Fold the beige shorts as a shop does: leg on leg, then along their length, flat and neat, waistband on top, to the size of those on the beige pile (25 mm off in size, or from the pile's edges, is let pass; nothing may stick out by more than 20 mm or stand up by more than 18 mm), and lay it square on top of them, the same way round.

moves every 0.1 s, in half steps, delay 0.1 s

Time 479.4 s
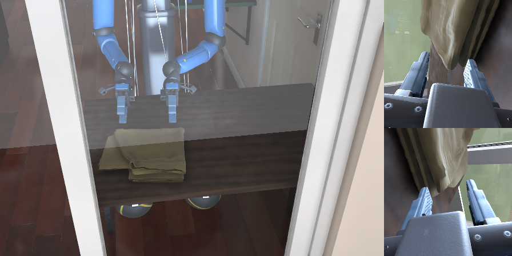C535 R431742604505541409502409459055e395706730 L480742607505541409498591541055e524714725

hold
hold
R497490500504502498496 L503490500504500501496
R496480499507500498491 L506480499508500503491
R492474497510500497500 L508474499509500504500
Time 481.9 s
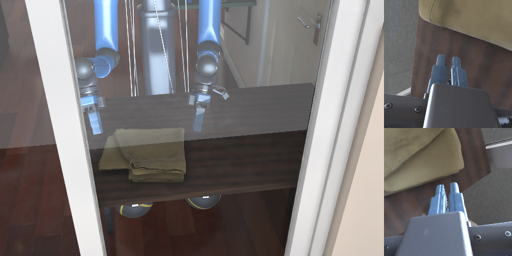C535 R417732563522584450494450414008e409710668 L504732569485584448484550585010e515705676

R493504462507498498500 L515504464505502504500
R496502479 L510502480
L501500496500500500500
hold
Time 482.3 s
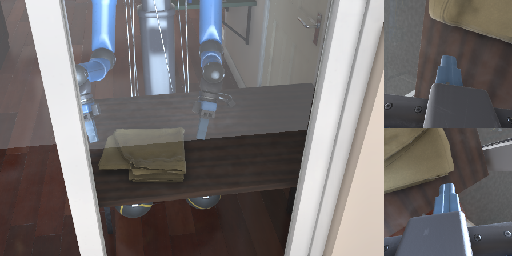C535 R415734555524586455494455411000e408706658 L507734561482586452483546587000e517700667

L499496502
R500498500500502500540 L500498500500500500540
R501500498500500500540 L500500500500500500540
R501500498500500500540 L500500500500500500540
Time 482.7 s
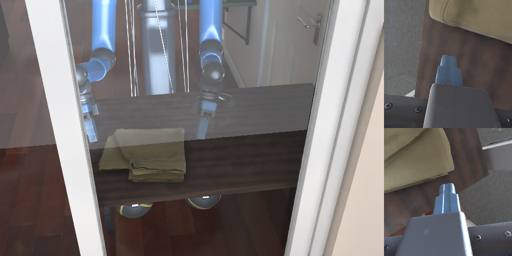C535 R415733555524586455494455411000e408706658 L507733561482586452483546587000e517700667

R500500500500500500540 L500500500500500500540
R499498502500500500540 L500498500500500500540
R499498502500500500540 L499498502500500500540
R500498500500500500540 L499498502500500500540
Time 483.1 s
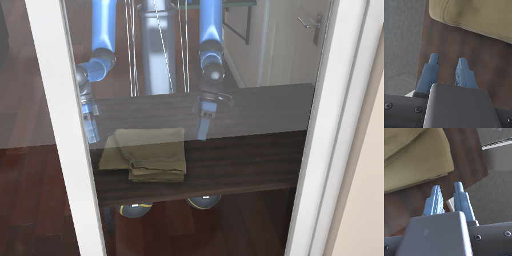C535 R415734555524586455494455411027e408706658 L507733561482586452483546587036e517700667

R500500500500500500540 L500500500500500500540
R502500501500500500538 L502500501500500500529
hold
hold
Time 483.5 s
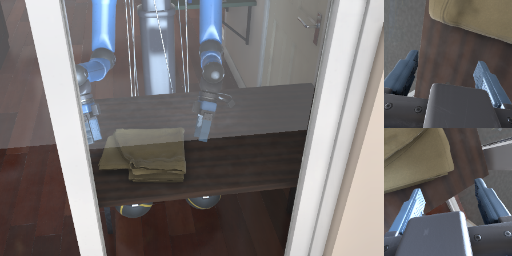C535 R415734555524586455494455411085e408706658 L507733561482586452483546587094e517700667

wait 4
L500500500
L498500499
L498500499
hold
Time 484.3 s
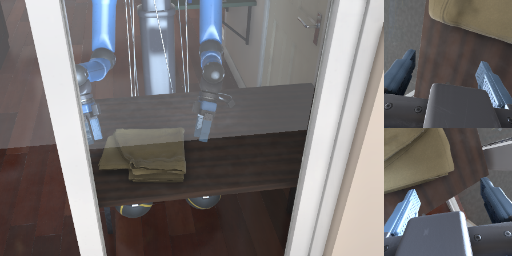C535 R415734555524586455494455411094e408706658 L507733561482586452483546587094e517700667

L500500500
hold
R504500498500500500477 L498500499500500500477
R524500491499500502500 L486500489500500497500
R548500483496500505460 L473500480498500496460
R559500482496500505460 L468500473496500495460
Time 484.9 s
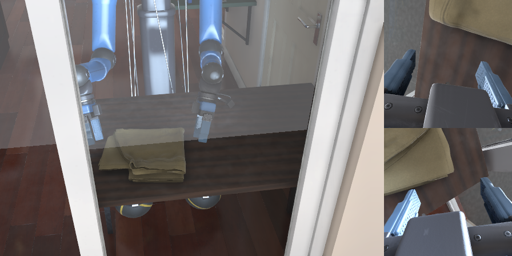C535 R418734554524586454494454411094e408706658 L505734560482586452484546587094e516700666

R562500481496500505460 L468500473496498495460
R560500480496502505460 L468498473496498495460
R560500480496502505460 L466500475499500494460
R559500482496500505460 L466500475499500494463
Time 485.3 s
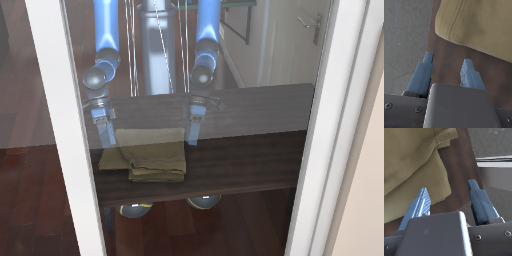C535 R431734550520585452495452413052e414705655 L498734554486585450485549586037e512697662

R557502481496500505462 L466502475496500495500
R556502482496500505500 L471502476496500495500
R552502484496500505500 L471502478498500496500
R546504485498500503500 L474502481498498496500
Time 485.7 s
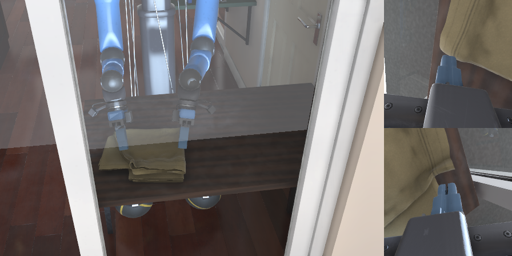C535 R444734545517585450497449414000e419702651 L491734548490585448487550585000e508693657

R541502486498500503500 L477502480
R534504488 L479504484497500498500
R527504490499500502500 L484504488
R519504494 L489506492500500497500
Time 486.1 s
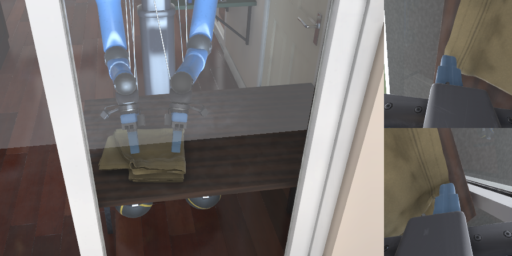C535 R453735542514584448498448415000e424700648 L485735544492584447488552584000e505689653

R512504494497500500500 L495506494
R505508496 L498508496
R501512498500500500500 L501512498
R498518499 L501516498
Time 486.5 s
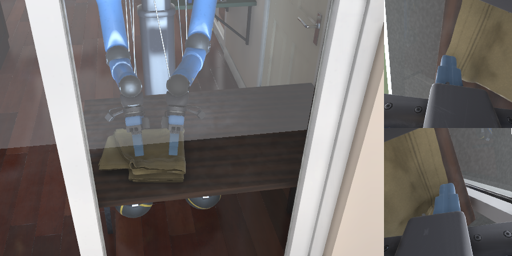C535 R456737540514584447499447415000e425699647 L484737542493584447488552584000e504687652

R498520499 L501520498
R498520499 L501522498
R501520498 L501520498
R501518498 L500516500
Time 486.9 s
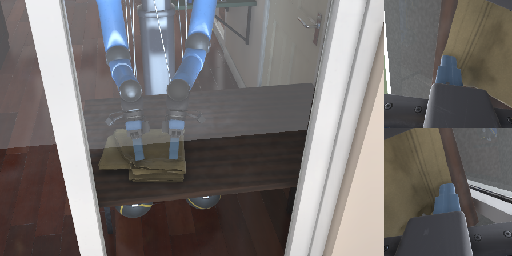C535 R456741540514584448499448415000e425699647 L484742542493584447488552584000e504686651

R500514500 L500514500
R499510502 L499510502
R499508504 L500508503
R498506506 L501506506
